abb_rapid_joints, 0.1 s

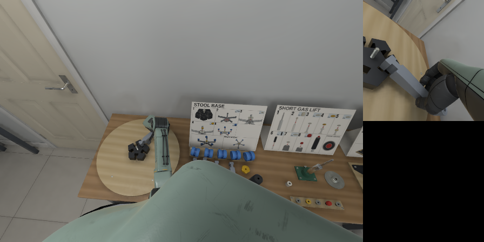R joints 54 16 79 16 -59 -50, 481 -461 838, -6 -24 -97, 97 -22 0, 20, tips 19 35 148, 31 73 150, 8 74 150, -14 52 68. Torso joints 737. Base. Head -61 54. Camera 66 -64 1708, 29 -51 -81, -87 -49 0
MoveAbsJ [53.7,16.0,79.3,16.4,-59.4,-49.5], vmax, fine, tool0;
g_MoveTo 19.8;
Set_thumb [19.1,34.5,148.4];
Set_index [31.1,73.1,150.0];
Set_middle [7.8,73.8,149.6];
Set_ring [-14.1,51.9,67.5];
Set_torso [737.4];
Set_base [0.0,0.0,0.0];
Set_head [-60.7,54.4];

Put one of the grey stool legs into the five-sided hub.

MoveAbsJ [53.6,15.9,78.1,16.4,-58.0,-49.6], vmax, fine, tool0;
g_MoveTo 5.3;
Set_thumb [22.9,65.5,137.4];
Set_index [27.8,56.4,143.3];
Set_middle [6.8,60.7,143.2];
Set_ring [-14.1,51.9,67.6];
